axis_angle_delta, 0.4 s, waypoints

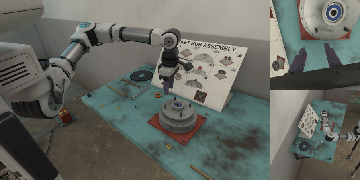R 629 -279 123, 0 0 -100, -100 9 0, 44. Base. Camera 75 -438 500, 71 44 -55, 47 -88 -9

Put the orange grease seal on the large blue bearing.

position: 8.3 8.1 -6.1; rotation: 0.31 -0.09 0.95 1.0; gripper: 5.2
base: 0.0 0.0 0.0
